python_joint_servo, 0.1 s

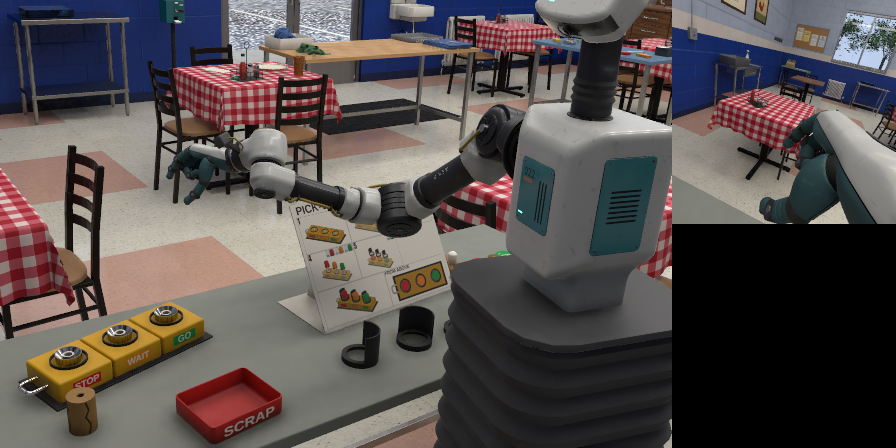R joints 18 44 96 -5 -64 80, 546 -571 338, 60 -17 -79, 32 -85 42, 43, tips 15 7 124, 15 86 125, 6 43 74, -10 41 66, -22 39 60. Torso joints 450. Base. Camera 746 935 854, -32 -87 -37, -94 33 4
arm.servo_j([0.306, 0.776, 1.673, -0.081, -1.120, 1.392])
arm.gripper.move(0.043)
arm.move_thumb(0.015, 0.007, 0.124)
arm.move_index(0.015, 0.086, 0.125)
arm.move_middle(0.006, 0.043, 0.074)
arm.move_ring(-0.010, 0.041, 0.066)
arm.move_little(-0.022, 0.039, 0.060)
torso.move(0.450)
base.move(0.000, 0.000, 0.000)

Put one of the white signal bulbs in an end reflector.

arm.servo_j([0.293, 0.790, 1.683, -0.074, -1.119, 1.407])
arm.move_thumb(0.015, 0.006, 0.124)
arm.move_index(0.015, 0.087, 0.125)
arm.move_ring(-0.010, 0.041, 0.065)
arm.move_little(-0.021, 0.039, 0.060)
base.move(-0.008, -0.002, -0.006)
